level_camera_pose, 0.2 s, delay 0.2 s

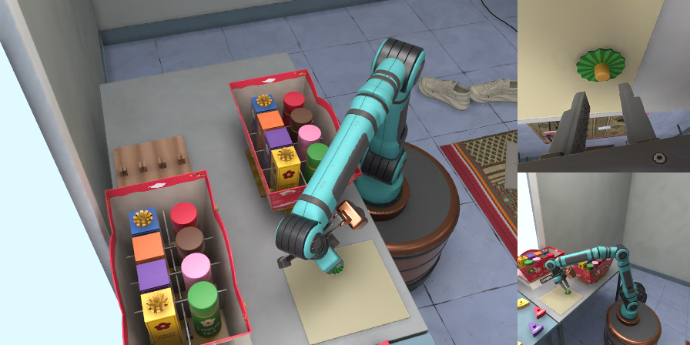R 193 1142 672, 45 85 27, -51 0 86, 30. Base. Camera 1188, 0 77 64, 100 -1 0
R548785418545585527449500586030 B500500500

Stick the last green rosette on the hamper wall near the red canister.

R549789419545585527449500586025
